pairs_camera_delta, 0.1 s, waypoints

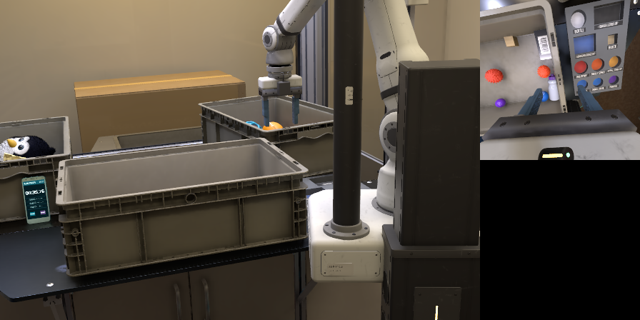R 113 -108 1565, 5 96 28, 98 -10 19, 70. Base. Camera 626, -5 -96 -28

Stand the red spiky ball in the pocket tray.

position x=-2 y=+1 z=+4 rotation rx=-0.2 ry=+0.0 rz=-0.1 | base forward=+21 left=+0 turn_left=+7.0
